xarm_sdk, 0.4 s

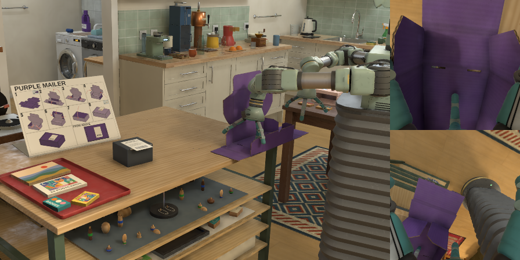R 388 -292 975, 2 -6 -100, -91 41 -4, 142, tips 0 -108 127, 95 55 129, -96 56 129. L 543 65 923, 5 20 -98, 95 29 11, 142, tips 0 114 125, 98 -55 127, -57 -32 149. Base. Camera -52 1967 1587, 39 -87 -30, -91 -42 3
right.set_servo_cartesian([387.6, -291.7, 974.7, -177.5, -2.5, -114.5])
right.set_gripper_position(850)
right.move_thumb(0.0, -108.4, 127.3)
right.move_index(95.0, 54.8, 129.0)
right.move_middle(-95.7, 55.6, 128.6)
left.set_servo_cartesian([543.5, 64.7, 922.6, 173.8, -10.3, 108.0])
left.set_gripper_position(850)
left.move_thumb(0.0, 114.4, 124.5)
left.move_index(97.7, -55.2, 127.0)
left.move_middle(-56.6, -32.4, 148.5)
base.move(0.0, 0.0, 0.0)

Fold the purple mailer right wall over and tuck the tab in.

right.set_servo_cartesian([354.9, -332.2, 954.4, -176.7, -1.1, -88.2])
right.move_thumb(0.0, -109.3, 126.5)
right.move_index(94.8, 55.0, 129.3)
right.move_middle(-96.1, 55.5, 127.9)
left.set_servo_cartesian([542.5, 70.2, 905.9, 172.5, -13.8, 108.4])
left.move_thumb(0.0, 112.3, 126.6)
left.move_index(100.9, -56.5, 123.4)
left.move_middle(-55.0, -26.0, 150.7)
